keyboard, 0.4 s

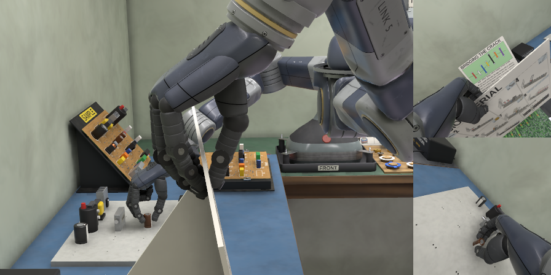R -151 492 1339, -6 100 0, -98 -6 -20, 14, tips 15 32 124, 24 61 125, 6 61 125, -10 40 66, -22 39 60. L -5 154 520, 6 99 8, 100 -5 -7, 0, tips 15 -39 123, 21 -52 125, 3 -50 124, -12 -49 122, -28 -50 109. Base. Camera 531, -1 22 97, 100 3 0

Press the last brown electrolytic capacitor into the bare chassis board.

R> w1 x14 thumb 1 8 -3 index -1 -2 -2 middle 0 -2 -2 ring 0 1 -2 little 0 0 -2
